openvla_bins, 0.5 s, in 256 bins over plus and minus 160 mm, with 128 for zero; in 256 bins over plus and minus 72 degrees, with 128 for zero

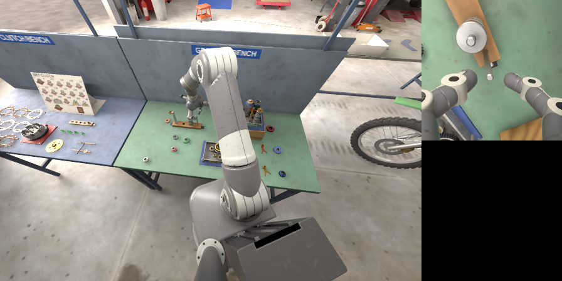R -101 -184 1006, 5 46 89, 54 -76 37, 33, tips 0 -30 176, 30 121 161, 0 25 178, -30 124 157. Base. Head -19 58. Camera 892, 0 -54 -84

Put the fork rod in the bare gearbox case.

128 133 137 128 128 128 23 128 133 128 128 128 128 128 121 128 128 128 128 128 128 128 128 128
